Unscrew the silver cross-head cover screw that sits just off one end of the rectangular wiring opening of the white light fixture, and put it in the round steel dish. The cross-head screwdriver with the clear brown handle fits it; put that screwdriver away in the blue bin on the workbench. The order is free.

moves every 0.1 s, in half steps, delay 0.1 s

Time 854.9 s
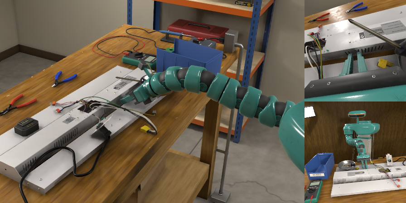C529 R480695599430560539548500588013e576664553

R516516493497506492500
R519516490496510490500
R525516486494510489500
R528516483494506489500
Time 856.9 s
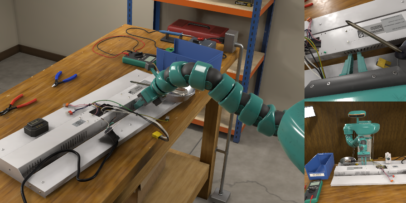C529 R493695591448575540561500580013e576665547

R525512482496504494500
R523512481496504494500
R528512479496506494500
R526512478
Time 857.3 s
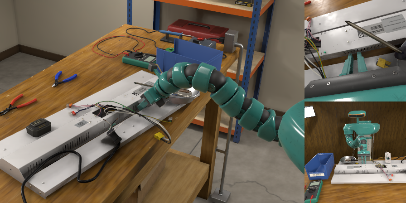C529 R497695588450577540563500578013e576668545

R526512478497504497500
R526512478497504497500
R524512477498506495500
R524512477
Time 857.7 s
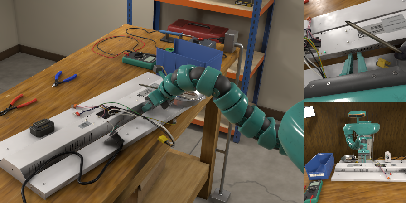C529 R501695585451576542565500576013e577673542

R527512476495504496500
R527512476495504496500
R525512476497506497500
R522512477
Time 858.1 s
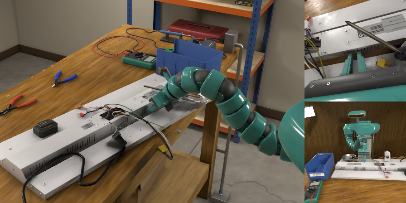C529 R505695582453577543568500574013e578676538

R521512476495504496500
R517512479
R511512483
hold
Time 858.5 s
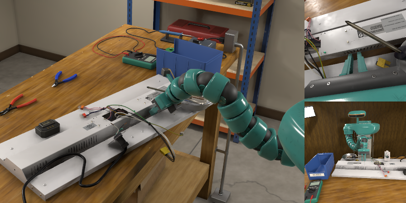C529 R507695580453577544569500572013e578678535

hold
R506506491
R503498497
R503486497497500497500
R504472495498500499508
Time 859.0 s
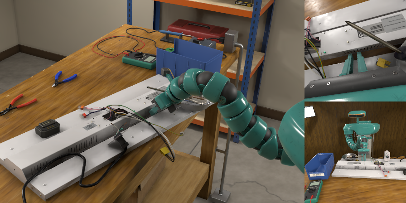C529 R507695580454577544569500572013e578677536

R507460492503496503500
R511456489506492507516
R514452486506492507500
R513452488506492507505
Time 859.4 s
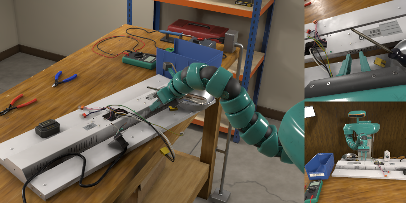C529 R508688579451575544567500574029e579674535

R511460489506492507500
R508468490506494507500
R505482493
R502494494
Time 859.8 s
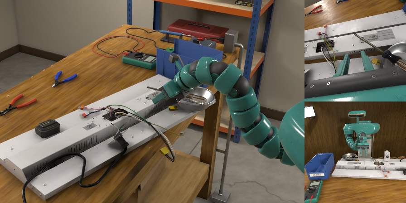C529 R510679577445571544563500578034e580673533

hold
R501498498
hold
hold
hold
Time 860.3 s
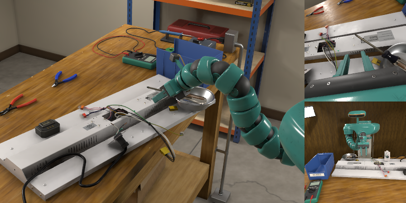C529 R510679577445571544563500578034e580673533

R501500498
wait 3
R501496496
R501490498e497494501
R501478498
R503468499e499470502
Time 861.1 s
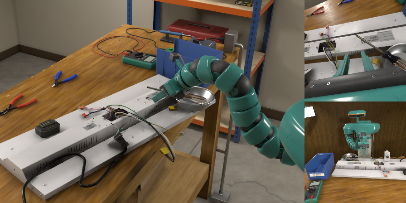C529 R510677576445571544563500578034e580672533

R503460499e500462500
R503450499e499452502
R501444496e499446502
R503444499e499446502
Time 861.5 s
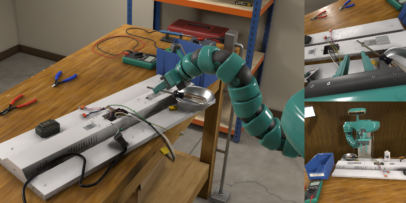C529 R510668576445571544563500578034e580664533

R501452498e499454502
R501454498e499456502
R501454498e499454502
R503452499e499454502
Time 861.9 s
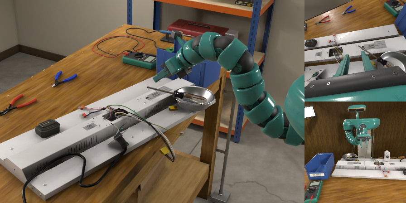C529 R510658576445571544563500578034e580653533

R503450499e499452502
R503450499e499452502
R501452498e499454502
R501456498e499456502
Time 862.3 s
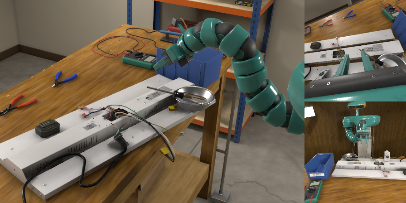C529 R510647576445571544563500578034e580643533

R503452499e499454502
R503450499e497452503
R501450498e497452501
R501452496e497454501
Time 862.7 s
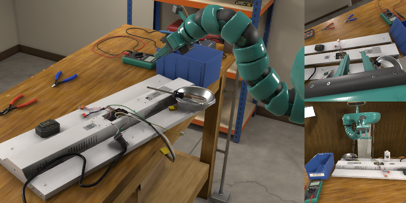C529 R510638577445571544563500578034e580633533

R503454499e499454502
R503454499e501456503
R501456498e499456502
R501464496e500464500
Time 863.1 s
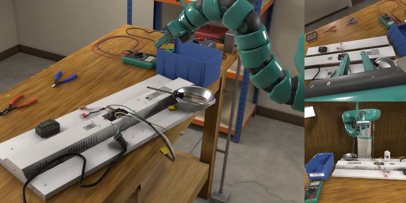C529 R510628577445571544563500578034e580624533

R503474499
R503486499
Re499496502
hold
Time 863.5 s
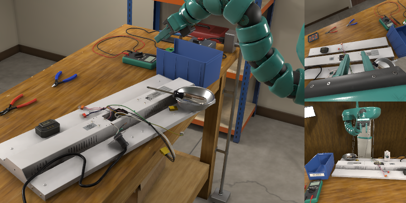C529 R510624576445571544563500578034e580618533

hold
hold
hold
R513508499490514509500
R527520502475530520500
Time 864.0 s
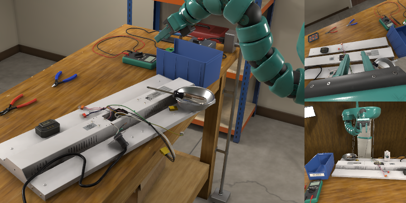C529 R510624576445571544563500578034e580618533

R539530505461548532500
R543534506451562541500
R542536504445568545500
R539534505443570546500
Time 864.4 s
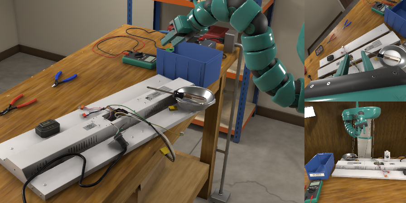C529 R517630577444570544580533551034e583627532

R535532503442570543500
R532528502442570543500
R529528503442568543500
R528526505441568545500
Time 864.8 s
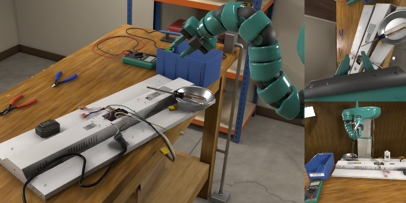C529 R524636578443569544573568488034e587635530

R526522504441568545500
R524526503442568543500
R523526503442568543500
R520522504442568543500
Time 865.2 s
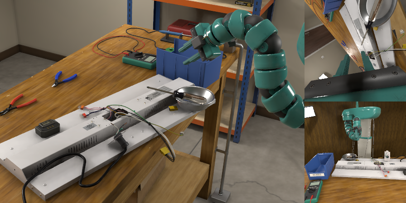C529 R530642580441569543528567432034e591641527

R520518504442568543500
R520520504441568545500
R520522504441566545500
R518524503440566542500
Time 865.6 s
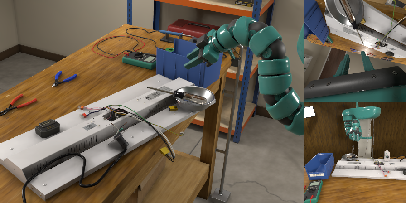C529 R534647581440567543470531410034e594644523

R516522502440566542500
R516520502439566544500
R517522505439566544500
R517524505439566544500
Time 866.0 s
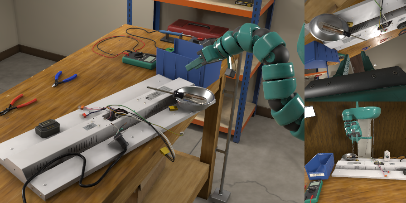C529 R538652582439567543429478433034e597646520

R516524504439566544500
R514520503439566544500
R514524503437564544500
R514526503437564544500
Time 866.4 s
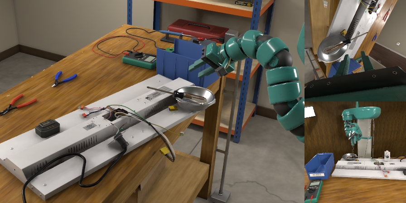C529 R541657583438566543425435491034e600648516

R515528506437564544500
R511528504437564544500
R510532506436564541500
R508536507439562540500
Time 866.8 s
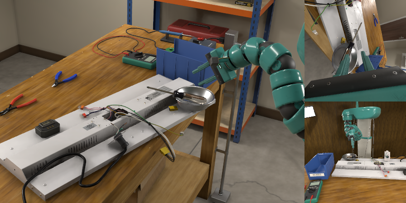C529 R544663585436565542459426553034e604649514

R508550512452550533500
R505558515467534523500
R502548512482518512500
R500528506
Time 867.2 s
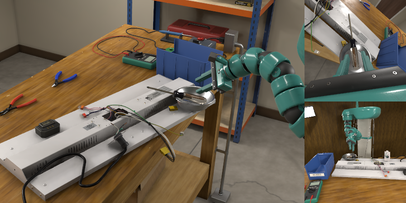C529 R545674587436564542501446584034e607653514

R497510501
R499502497
Re494554526
hold
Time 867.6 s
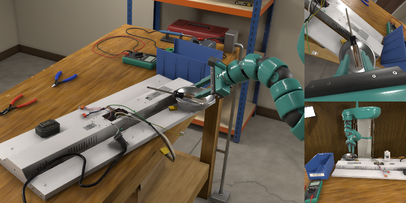C529 R545678589436564542504448585034e608656515

hold
hold
hold
hold
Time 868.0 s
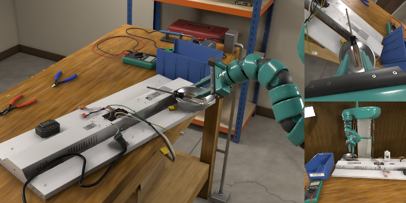C529 R545678588436564542504448585034e607662518

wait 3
R496506500
R491516507
R488520513
R488522514
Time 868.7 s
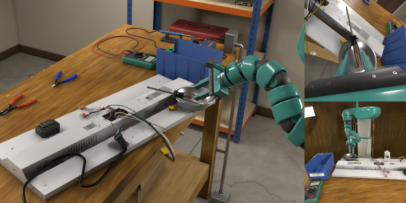C529 R543680590436565542504448585034e608663519

R487524512
R487524512
R489518511
R490514509501498503500
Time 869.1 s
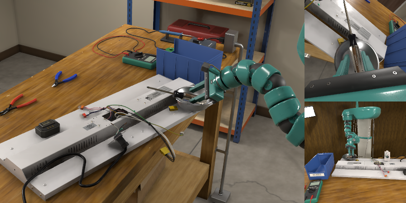C529 R541685593436565542504448586034e608666522

R493512508
R494512504
R497510503
R497506501
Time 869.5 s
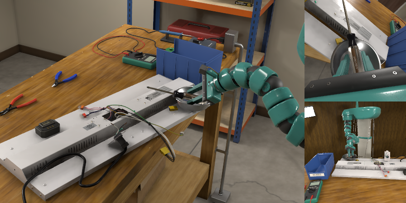C529 R539688595435564542503448585034e608668525

hold
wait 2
R500498500500500500466
hold
R501500498
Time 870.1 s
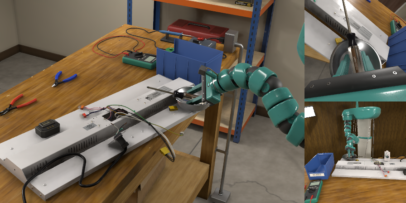C529 R539689595435564541503448585034e609668525

hold
hold
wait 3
R501492498
R499482497
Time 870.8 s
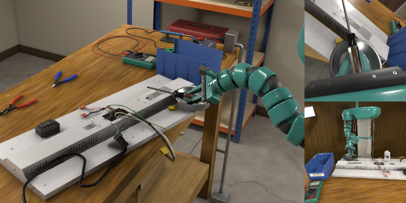C529 R539689595435564542504448585025e609668525

R496458499
R493436501505498498500
R490424515521486491500
R486426529538474485500
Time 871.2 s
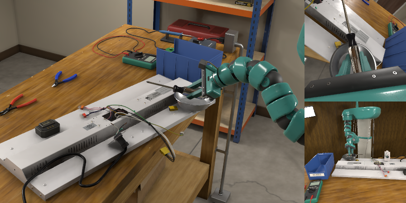C529 R538681595435564542502447585025e606664526

R479428530546470482500
R472428521549468479500
R462426508550468477500
R453420498551470480500
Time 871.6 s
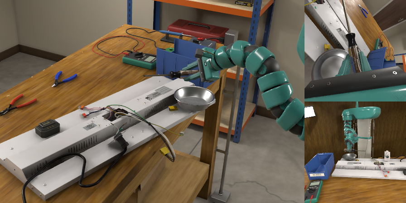C529 R534666601435559547478426563025e602658533

R443420486550470477500
R435420474551470475500
R431420463551472475500
R426422453551474475500
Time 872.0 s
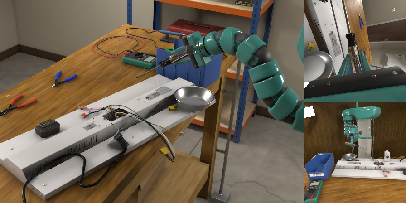C529 R522650600434553553453415525025e595650535

R422430443549476475500
R420436437549476475500
R417448432550476473500
R416458425548478472500
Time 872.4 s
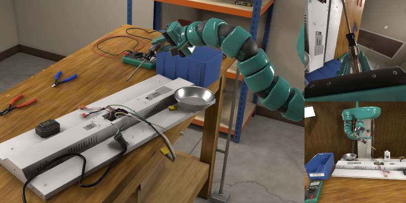C529 R505635589434546559436425486025e586640531

R414472420548480472500
R415482418548480472500
R421498423546482471500
R430512428544482472500
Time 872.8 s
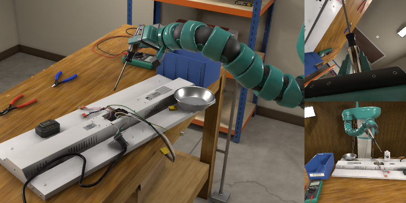C529 R487629574434538565426452453025e578630524

R437524436538484475500e463482453
R449536445532488479500e465496447
R455542452530490480500e465492447
R469546464523492486500e479498457
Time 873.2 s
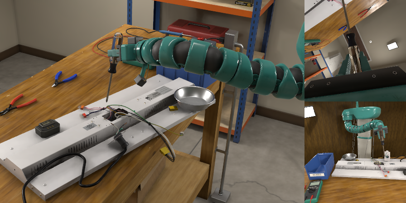C529 R472633562434532568425482436025e570625515

R486548477512496492500e486508471
R497540490503498497500
R501524496
R503512499
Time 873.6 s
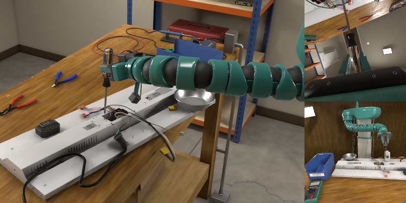C529 R468643557434530569427496432025e566625508

hold
R503498497
hold
hold
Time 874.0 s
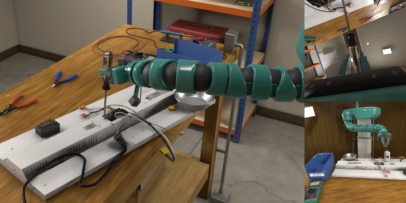C529 R468645557434530569427495432025e566626508

hold
hold
R506496502
hold
hold
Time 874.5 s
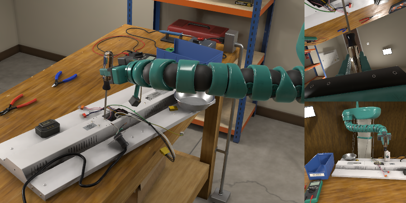C529 R468645557434530569427495432025e566627508

hold
R502502494
R501508496
R501512496
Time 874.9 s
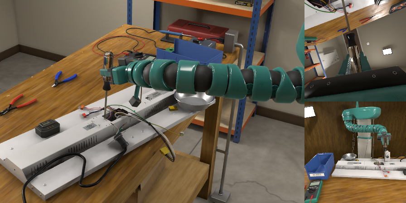C529 R468646557434530569427495432025e566627508

R503512499
R504510500
hold
hold
